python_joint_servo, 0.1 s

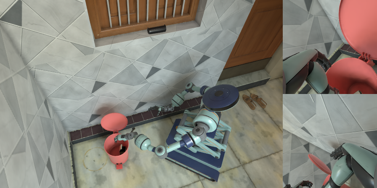R joints 51 33 -102 86 -84 -46 -118, 549 0 459, 23 96 13, 97 -23 -4, 96, tips 15 -12 123, 21 105 124, 4 106 125, -13 107 122. L joints 63 49 -77 68 35 -45 62, 706 436 441, 16 6 -99, -92 -37 -17, 62, tips 15 -8 124, 21 -86 125, 4 -85 125, -12 -86 122. Torso joints 15. Camera 150 1110 2301, 27 -55 -79, -89 -45 1
right.servo_j([0.895, 0.573, -1.781, 1.507, -1.474, -0.799, -2.064])
right.gripper.move(0.096)
right.move_thumb(0.015, -0.012, 0.123)
right.move_index(0.021, 0.105, 0.124)
right.move_middle(0.004, 0.106, 0.125)
right.move_ring(-0.013, 0.107, 0.122)
left.servo_j([1.108, 0.852, -1.338, 1.180, 0.618, -0.789, 1.077])
left.gripper.move(0.062)
left.move_thumb(0.015, -0.008, 0.124)
left.move_index(0.021, -0.086, 0.125)
left.move_middle(0.004, -0.085, 0.125)
left.move_ring(-0.012, -0.086, 0.122)
torso.move(0.015)

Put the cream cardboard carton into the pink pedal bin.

right.servo_j([0.896, 0.575, -1.780, 1.511, -1.470, -0.797, -2.068])
left.servo_j([1.168, 0.941, -1.328, 1.360, 0.664, -0.914, 1.073])
left.gripper.move(0.070)
left.move_thumb(0.015, -0.003, 0.124)
left.move_index(0.021, -0.090, 0.125)
left.move_middle(0.004, -0.091, 0.125)
left.move_ring(-0.012, -0.091, 0.122)
